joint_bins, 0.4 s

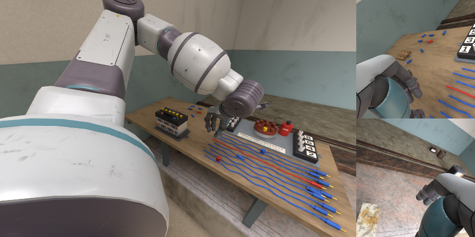R joints 115 39 -45 99 57 -106 42, 805 -217 359, 0 0 -100, 100 -1 0, 119, tips 21 -14 152, 30 130 154, 6 130 155. L joints 15 123 11 136 80 -94 144, 507 455 152, 0 6 -100, -4 -100 -6, 22, tips 22 -37 153, 33 -79 154, 9 -79 154. Torso joints 344. Base. Head 70 31. Camera 192 83 497, 29 80 -52, 94 -34 0

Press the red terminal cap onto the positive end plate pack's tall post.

128 129 128 128 128 128 128 255 128 128 128 128 128 128 128 128 128 80 145 150 125 129 147 162 57 128 127 128 128 129 128 127 127 128 128 128 128 128 128 128
